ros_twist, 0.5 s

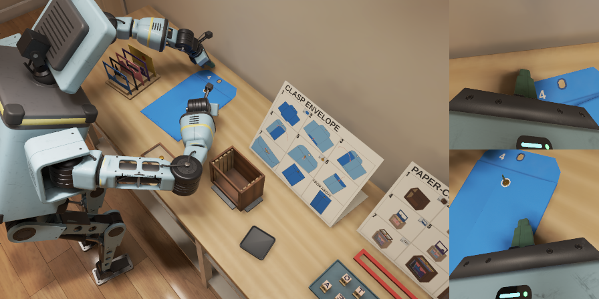R 630 -69 20, 43 50 -76, 76 -64 1, 0. L 780 145 23, 54 -5 -84, -19 -98 -6, 0. Base. Camera 116 -1036 1234, 31 50 -81, 85 -53 -1

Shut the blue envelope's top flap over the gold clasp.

right_twist: {linear: {x: 0.001, y: 0.001, z: -0.001}, angular: {x: 0.00, y: 0.00, z: 0.00}}
right_gripper: {position: 0.000}
left_twist: {linear: {x: -0.001, y: -0.001, z: -0.015}, angular: {x: 0.01, y: 0.01, z: 0.00}}
left_gripper: {position: 0.000}
cmd_vel: {linear: {x: 0.000, y: 0.000}, angular: {z: 0.000}}
